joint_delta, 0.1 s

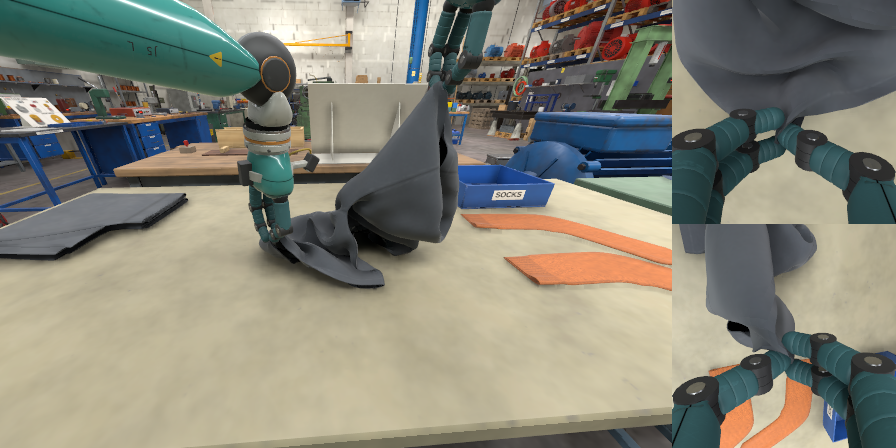R joints 96 54 -64 78 86 -91 44, 594 -196 290, 27 1 -96, 96 1 27, 0, tips 0 -4 141, 12 7 144, -12 8 145. L joints 87 30 -79 70 -103 80 -87, 560 75 69, 13 9 -99, -82 -55 -16, 0, tips 0 4 142, 12 -8 144, -12 -5 144. Torso joints 484. Base. Head -4 27. Camera 200 -6 270, 89 -6 -45, -7 -100 0

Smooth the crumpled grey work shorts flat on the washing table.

R504501502498499498498500t500520488i500483491m500480490 L514536505537505508469500t500480487i500518491m500515492 B500500500
